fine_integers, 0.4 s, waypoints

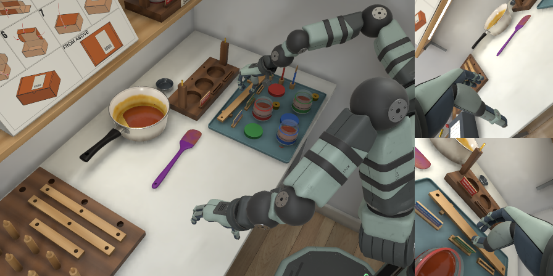R 600 -225 82, 0 -1 -100, 100 -4 0, 19, tips 13 24 104, 20 55 106, 6 55 105, -8 34 55. L 401 327 172, 1 1 -100, -100 1 -1, 81, tips 13 10 103, 18 -89 104, 3 -90 105, -11 -90 102. Base. Camera 222 719 971, 32 -57 -76, -85 -52 3
59997,-22487,8224,22576,21771,-113,1860,1317,2386,10412,1984,5503,10573,561,5509,10508,-848,3390,5530,40064,32688,17151,-22078,22227,-14,8060,1262,1030,10331,1774,-8903,10426,338,-8952,10525,-1055,-9012,10209,0,0,0

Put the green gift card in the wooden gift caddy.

58469,-23633,7928,22547,21848,-188,1911,1317,2329,10421,1982,5509,10572,559,5512,10505,-848,3425,5518,40063,32656,17163,-22083,22225,-21,8060,1262,1030,10332,1774,-8900,10427,338,-8949,10526,-1055,-9013,10209,1,3,0
